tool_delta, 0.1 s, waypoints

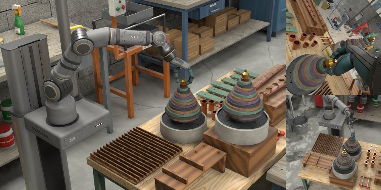R 141 833 1681, -1 100 -1, 95 1 -30, 33, tips 12 16 104, 19 62 105, 5 62 105. Base. Camera 1089, -2 47 88, 100 4 0

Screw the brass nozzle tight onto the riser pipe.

R499501499499500434499t500500500i500500500m500500500 B500499500
